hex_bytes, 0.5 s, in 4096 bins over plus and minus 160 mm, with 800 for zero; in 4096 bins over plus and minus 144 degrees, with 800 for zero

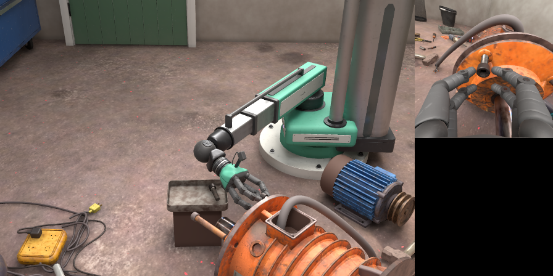R 147 908 1157, 66 27 -70, -63 -30 -71, 28, tips 18 -22 147, 18 22 147, -18 22 146, -18 -22 146. Camera 1184, 0 51 86, 100 1 0

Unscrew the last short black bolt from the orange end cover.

85D7457FA801806AC4C94800800800800800800800800800800800800
